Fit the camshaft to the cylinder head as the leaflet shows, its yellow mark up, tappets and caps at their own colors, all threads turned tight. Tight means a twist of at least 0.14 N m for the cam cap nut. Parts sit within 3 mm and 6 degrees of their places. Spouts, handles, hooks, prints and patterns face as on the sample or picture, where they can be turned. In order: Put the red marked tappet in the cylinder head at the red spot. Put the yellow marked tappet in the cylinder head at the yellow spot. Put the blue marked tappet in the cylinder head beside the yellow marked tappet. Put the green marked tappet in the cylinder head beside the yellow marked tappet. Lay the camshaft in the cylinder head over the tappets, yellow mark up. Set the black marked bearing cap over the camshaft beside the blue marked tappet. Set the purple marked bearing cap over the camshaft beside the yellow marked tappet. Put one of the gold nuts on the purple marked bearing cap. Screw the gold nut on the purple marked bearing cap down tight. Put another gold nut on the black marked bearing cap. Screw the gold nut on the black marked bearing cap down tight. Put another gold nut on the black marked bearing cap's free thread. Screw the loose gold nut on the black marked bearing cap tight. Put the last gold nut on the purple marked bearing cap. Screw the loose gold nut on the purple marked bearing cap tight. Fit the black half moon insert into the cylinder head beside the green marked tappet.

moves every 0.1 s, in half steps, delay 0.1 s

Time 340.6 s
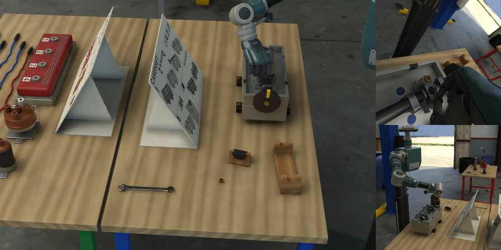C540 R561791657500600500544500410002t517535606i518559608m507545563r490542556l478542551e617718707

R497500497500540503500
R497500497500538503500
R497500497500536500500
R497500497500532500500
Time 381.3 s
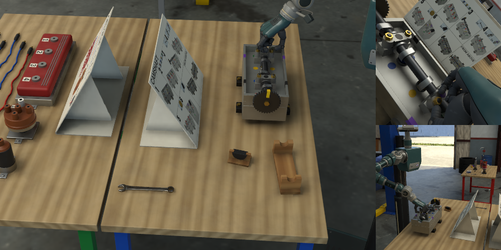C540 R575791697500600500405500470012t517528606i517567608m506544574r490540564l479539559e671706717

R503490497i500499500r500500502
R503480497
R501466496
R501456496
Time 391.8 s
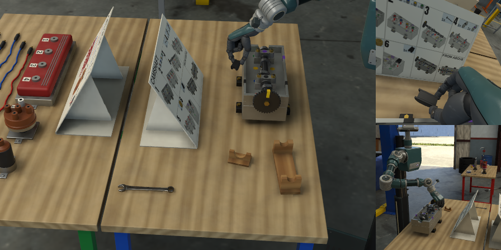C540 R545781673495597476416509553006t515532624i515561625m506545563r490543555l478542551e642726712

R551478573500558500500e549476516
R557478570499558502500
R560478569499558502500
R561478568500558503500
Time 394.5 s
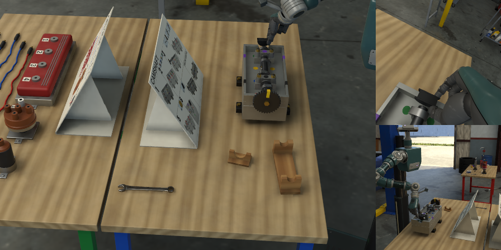C540 R575788713474596494507509599006t515532624i515561625m506545563r490543555l478542551e663720715

R503516505500502500500
R505518507
R503516505502502501500
R503510503
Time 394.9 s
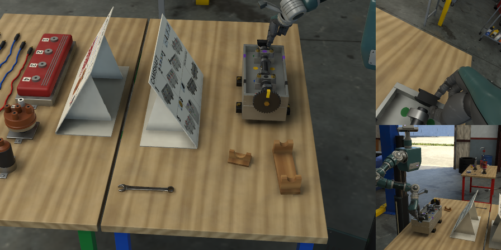C540 R575792715474596494508509599006t515532624i515561625m506545563r490543555l478542551e663721715

R501506498
R501504496
hold
R501502496
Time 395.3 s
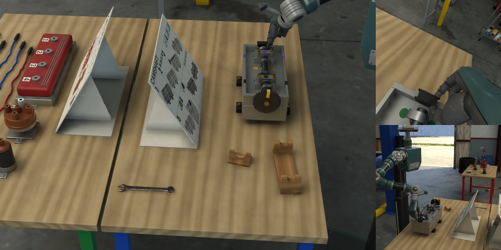C540 R575794715474596494509508599006t515532624i515561625m506545563r490543555l478542551e663722714

hold
R501502496
R501502498
R501502498
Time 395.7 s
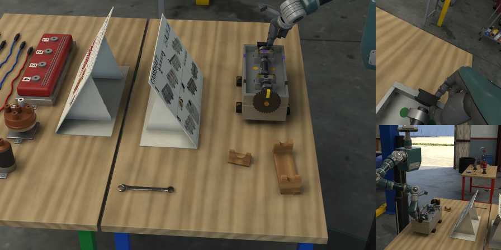C540 R575794715474596495509508599006t515532624i515561625m506545563r490543555l478542551e663722714

hold
hold
R501502498
R501506498
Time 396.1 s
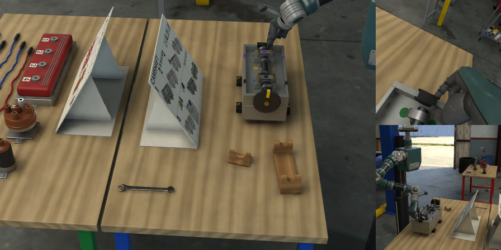C540 R575795715474596494509508599006t515532624i515561625m506545563r490543555l478542551e663722714

R503508497
R503506497
hold
Rt502513496i502488497
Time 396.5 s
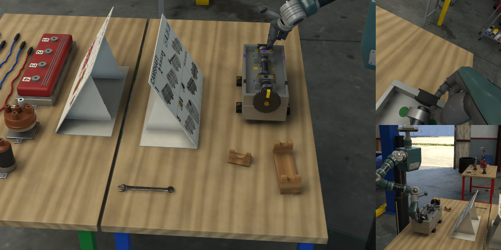C540 R576796715474596494509508599006t515532624i515561625m506545563r490543555l478542551e663723714

hold
hold
R500498500t501509497i502490497
R500498503t500503499i500497499
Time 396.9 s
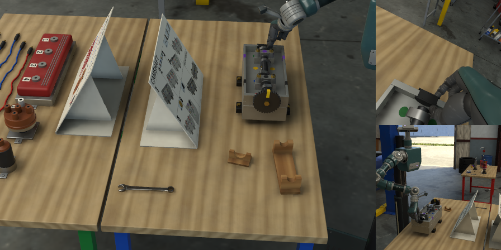C540 R576796715474596494509508599006t515532624i516562626m506545562r490543555l478542551e663723714

Rt500499500i500501500
Rt500499500
R501490498t500499500i500502500
R501480498t500499500i499503500
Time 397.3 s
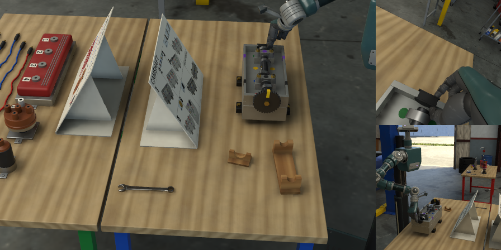C540 R575796715474596494509508599010t515529624i516563625m506545562r490543555l478542551e663723714

R503474497t500498500i499503500
R501476496
R501484496i500502500m500500502r500499502l500499501
Rt500499500m500499507r500498506l501498505
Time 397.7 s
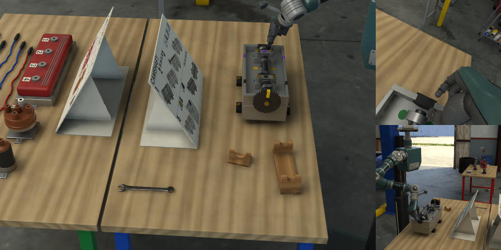C540 R576791716474596495509508599013t515527624i515566626m506545563r490543556l478542551e664721715

Rt500499500m500499505r500498504l500499504
Rm500498505r500499507l500499503
Rm500500505r500499505l501498503
Rm500500505r500499505l501498503
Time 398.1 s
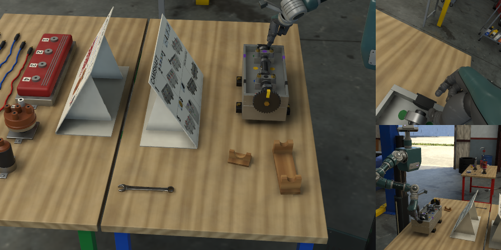C540 R576791716474596494509508599013t515527624i515568626m507543570r490541564l478539556e664721715

Rm500501504r500500502
Rr500500501l500500501
Rl500501501
hold
R500494497t500494501i500506500l500501501
R500486497t500488501i500511500
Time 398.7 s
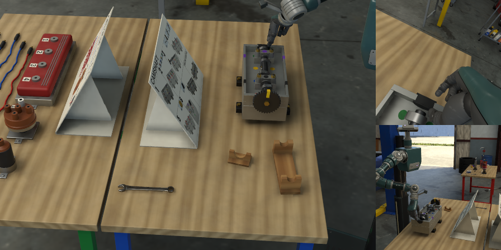C540 R576791716474596494509508599014t515527624i515568626m507544574r490540566l479539559e664721715

R503470497t501483500i500516500
R505454494t501483500i500517500
R515438484500500500500i500511500m500500501
R530428470
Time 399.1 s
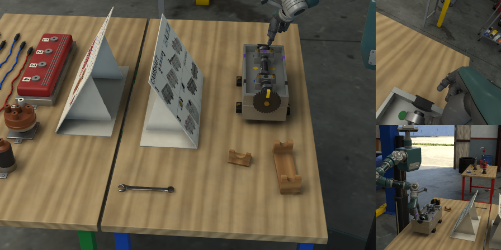C540 R576784715474596495509508599042t515508625i515586626m507544574r490540566l479539559e665717716

R544428459
R552436449
R553448448
R548458454
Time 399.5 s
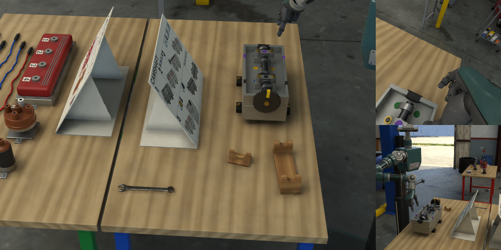C540 R585770707473596495509508599047t516504625i515589626m507544575r490540566l479539559e672709716

R536470465498500499500
R522480476
R511490486
hold
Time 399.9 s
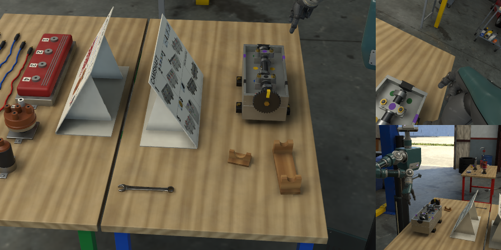C540 R592764701474596494509509599047t516504625i515589626m507544575r490540566l479539559e675706716

R501498496
hold
hold
hold
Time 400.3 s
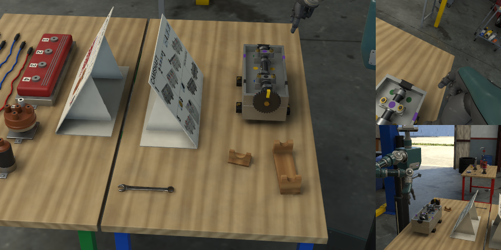C540 R592764700474596494509509599047t516504625i515589626m507544575r490540566l479539559e675706716

hold
hold
hold
hold
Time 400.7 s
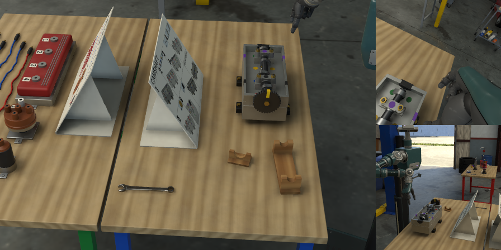C540 R592764700474596494509509599047t516504625i515589626m507544575r490540566l479539559e675706716

done
